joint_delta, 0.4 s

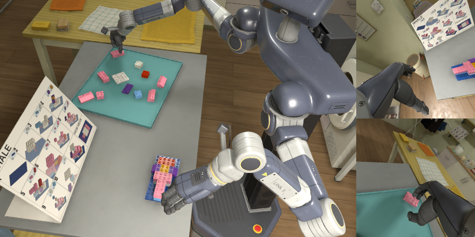R joints 56 96 -114 59 70 -61 81, 582 -548 84, 1 1 -100, 40 -92 0, 43, tips 15 18 124, 24 76 126, 6 75 125, -10 40 66, -22 39 60. L joints 89 81 -48 108 84 -96 13, 391 404 281, 0 0 -100, -100 0 0, 96, tips 15 12 123, 21 -106 124, 4 -106 125, -13 -107 122, -28 -104 102. Torso joints 548. Base. Camera 508 794 1034, -13 -66 -74, -99 13 5

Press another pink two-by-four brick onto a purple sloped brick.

R478459506386501520442501t500500500i500500500m500500500r500500499l500501499 B500500500
